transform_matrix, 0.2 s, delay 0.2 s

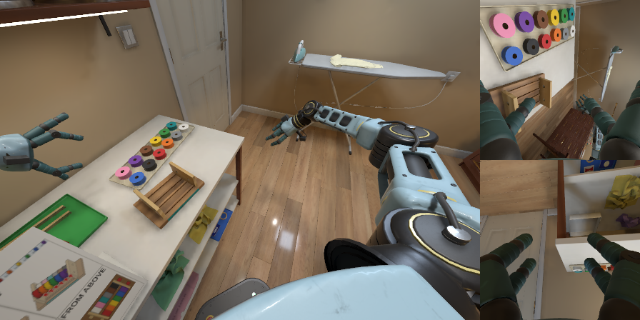R 615 -439 865, 50 36 -79, -59 81 0, 66, tips 18 -41 131, 19 41 131, -19 41 131, -19 -41 131. L 628 267 1042, 48 -66 -58, 34 -46 82, 112, tips 19 92 116, 19 -92 115, -19 -42 131, -19 41 132. Base. Camera 124 -33 1362, 62 -28 -74, -41 -91 0
right matrix: -0.638 -0.587 0.498 0.615 -0.462 0.809 0.363 -0.439 -0.616 0.001 -0.788 0.865; gripper: 0.066; thumb: 0.018 -0.041 0.131; index: 0.019 0.041 0.131; middle: -0.019 0.041 0.131; ring: -0.019 -0.041 0.131
left matrix: 0.805 0.342 0.484 0.628 0.593 -0.462 -0.660 0.267 -0.002 0.818 -0.575 1.042; gripper: 0.112; thumb: 0.019 0.092 0.116; index: 0.019 -0.092 0.115; middle: -0.019 -0.042 0.131; ring: -0.019 0.041 0.132
base: 0.000 0.000 0.000

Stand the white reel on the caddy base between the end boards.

right matrix: -0.639 -0.587 0.497 0.616 -0.462 0.810 0.363 -0.440 -0.615 0.002 -0.788 0.864; gripper: 0.067; thumb: 0.018 -0.042 0.131; index: 0.019 0.042 0.131; middle: -0.019 0.042 0.131; ring: -0.019 -0.042 0.131
left matrix: 0.806 0.343 0.483 0.629 0.593 -0.461 -0.660 0.266 -0.004 0.818 -0.575 1.042; index: 0.019 -0.092 0.116
base: 0.058 -0.062 0.242
